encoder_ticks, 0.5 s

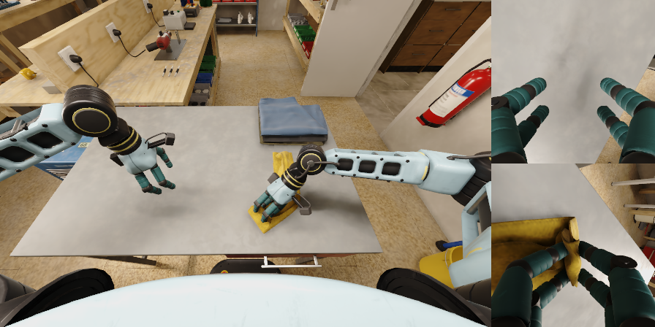R joints 77 52 -101 122 -73 57 113, 290 -53 158, -35 50 -79, -46 64 61, 2, tips 18 -10 130, 19 9 132, -19 10 132, -19 -9 131. L joints 71 75 -65 133 96 -92 77, 357 229 266, 0 -14 -99, -94 -34 5, 58, tips 19 37 131, 19 -37 131, -19 -37 131, -19 38 131. Torso joints 692. Base. Head 0 55. Camera 125 1 661, 57 0 -82, 0 -100 0
2924,2645,901,3439,1217,2695,3333,2,18,-10,130,19,9,132,-19,10,132,-19,-9,131,2860,2903,1309,3556,3135,1007,2924,58,19,37,131,19,-37,131,-19,-37,131,-19,38,131,692,0,0,2048,2047,2673

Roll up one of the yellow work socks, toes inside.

2937,2652,905,3443,1218,2712,3339,63,18,-40,131,19,40,131,-19,39,131,-19,-39,131,2860,2903,1309,3556,3135,1007,2924,58,19,38,131,19,-38,131,-19,-38,131,-19,38,131,692,0,0,2048,2047,2673
